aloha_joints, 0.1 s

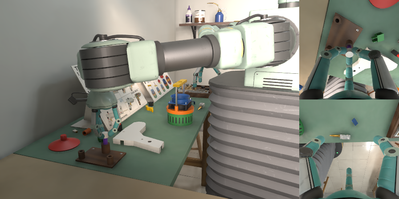R joints 106 64 -108 123 -117 100 -44, 398 -313 130, 0 0 -100, -31 -95 0, 131, tips 0 -73 146, 63 37 147, -64 36 147. L joints 83 57 -88 103 -128 105 -7, 479 329 75, 0 0 -100, 94 -34 0, 17, tips 0 17 146, 14 -8 147, -15 -8 146. Torso joints 279. Base. Camera -61 838 385, 55 -79 -27, -82 -57 -3
[1.450, 1.003, -1.532, 1.805, -2.228, 1.838, -0.124, 0.12, 0.000, 0.017, 0.146, 0.014, -0.008, 0.147, -0.015, -0.008, 0.146, 1.857, 1.112, -1.886, 2.155, -2.044, 1.748, -0.770, 0.92, 0.000, -0.073, 0.146, 0.063, 0.037, 0.147, -0.064, 0.036, 0.147, 0.279, 0.000, 0.000, 0.000]

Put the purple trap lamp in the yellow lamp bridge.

[1.450, 1.004, -1.532, 1.805, -2.227, 1.838, -0.124, 0.01, 0.000, 0.007, 0.141, 0.000, 0.000, 0.138, -0.002, -0.001, 0.139, 1.857, 1.111, -1.886, 2.155, -2.044, 1.748, -0.771, 0.92, 0.000, -0.073, 0.146, 0.063, 0.037, 0.147, -0.064, 0.036, 0.147, 0.279, 0.000, 0.000, 0.001]
